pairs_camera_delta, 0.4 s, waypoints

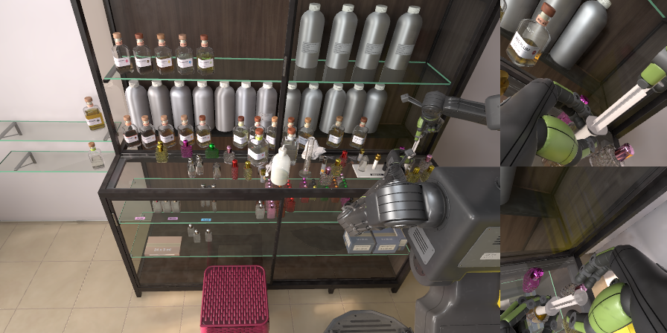R 695 -127 1310, -4 77 64, 69 -45 57, 37, tips 15 21 125, 24 72 126, 6 73 125, -10 40 66, -21 39 59. L 685 -42 1379, 88 -4 48, 41 59 -70, 15, tips 15 -31 124, 24 -60 126, 7 -60 125, -10 -43 56, -22 -41 51. Base. Camera 913, 3 -77 -64

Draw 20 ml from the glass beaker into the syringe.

R: position x=+1 y=-11 z=-10 grip=-1 thumb thumb_x=+0 thumb_y=-1 thumb_z=+0 index index_x=+0 index_y=+1 index_z=+0 middle middle_x=+0 middle_y=+0 middle_z=+0 ring ring_x=+0 ring_y=+0 ring_z=+0 little little_x=+0 little_y=+0 little_z=+0 | L: position x=+0 y=+0 z=+0 grip=-14 thumb thumb_x=+3 thumb_y=-23 thumb_z=-8 index index_x=-2 index_y=+12 index_z=-4 middle middle_x=-1 middle_y=+9 middle_z=-4 ring ring_x=+0 ring_y=+0 ring_z=+0 little little_x=+0 little_y=+0 little_z=+0 | base forward=+0 left=+0 turn_left=+0.0
